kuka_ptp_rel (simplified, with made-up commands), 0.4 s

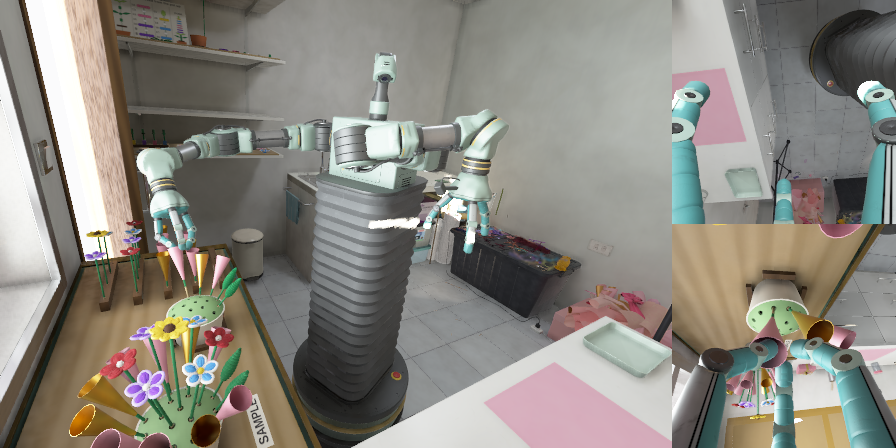R joints 85 35 -94 57 -80 78 39, 646 -188 211, 8 57 -82, -69 62 36, 15, tips 0 -16 146, 13 8 147, -14 8 147. L joints 94 -11 72 139 30 124 97, 254 401 325, 0 0 -100, 0 -100 0, 142, tips 0 82 147, 71 -41 147, -71 -41 147. Torso joints 450. Base. Camera 1004 574 591, -75 -55 -36, -61 79 8

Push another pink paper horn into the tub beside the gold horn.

R: PTP_REL {A1 0.34, A2 0.38, A3 -0.05, A4 0.12, A5 0.01, A6 0.47, A7 -0.28}
R: GRIP(15.0)
